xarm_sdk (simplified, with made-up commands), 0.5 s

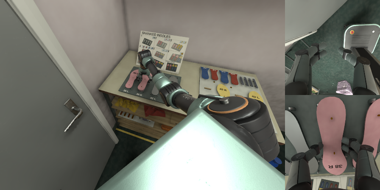R 610 -426 890, 4 -4 -100, 84 55 1, 46, tips 0 -32 145, 12 30 146, -12 32 147. L 207 290 774, -3 13 -99, -11 -99 -12, 30, tips 0 24 145, 12 -23 147, -12 -23 147. Base. Head -36 52. Camera 113 -45 1512, 50 -36 -79, -59 -81 0
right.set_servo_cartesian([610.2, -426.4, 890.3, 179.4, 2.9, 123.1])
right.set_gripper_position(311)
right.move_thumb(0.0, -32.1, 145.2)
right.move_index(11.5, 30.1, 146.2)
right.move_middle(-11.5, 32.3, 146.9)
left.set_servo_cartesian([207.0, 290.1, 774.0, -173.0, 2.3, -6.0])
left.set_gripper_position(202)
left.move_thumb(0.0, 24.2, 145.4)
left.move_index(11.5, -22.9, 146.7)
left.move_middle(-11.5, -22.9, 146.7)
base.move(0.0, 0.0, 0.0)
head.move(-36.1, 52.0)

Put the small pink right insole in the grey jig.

right.set_servo_cartesian([611.1, -428.6, 872.1, 179.5, 2.9, 123.6])
right.set_gripper_position(211)
right.move_thumb(0.0, -21.9, 143.2)
right.move_index(11.5, 22.5, 144.6)
right.move_middle(-11.5, 22.7, 145.4)
left.set_servo_cartesian([207.3, 290.1, 773.9, -173.0, 2.3, -6.0])
left.move_thumb(0.0, 23.7, 144.9)
left.move_index(11.5, -23.3, 146.2)
left.move_middle(-11.5, -23.3, 146.2)
base.move(-0.1, -0.1, 0.0)
